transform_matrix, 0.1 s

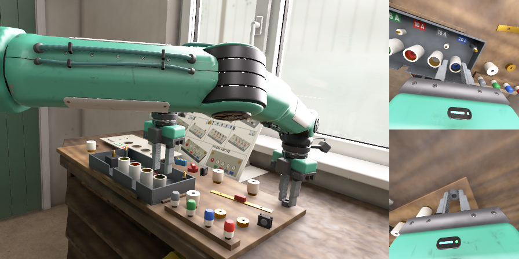R 745 -444 818, 0 1 -100, -26 -96 -1, 24. L 529 -179 867, 0 0 -100, 12 -99 0, 34. Base. Camera 40 -778 1145, 69 69 -21, 71 -70 8
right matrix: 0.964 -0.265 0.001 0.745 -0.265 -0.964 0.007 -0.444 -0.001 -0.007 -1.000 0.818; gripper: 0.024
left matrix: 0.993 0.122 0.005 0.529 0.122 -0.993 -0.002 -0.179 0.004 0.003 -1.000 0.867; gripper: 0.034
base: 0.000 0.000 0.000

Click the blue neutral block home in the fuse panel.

right matrix: 0.967 -0.256 0.000 0.743 -0.256 -0.967 0.000 -0.441 0.000 0.000 -1.000 0.833; gripper: 0.000
left matrix: 0.920 0.391 0.004 0.559 0.391 -0.920 0.000 -0.159 0.004 0.001 -1.000 0.867; gripper: 0.026
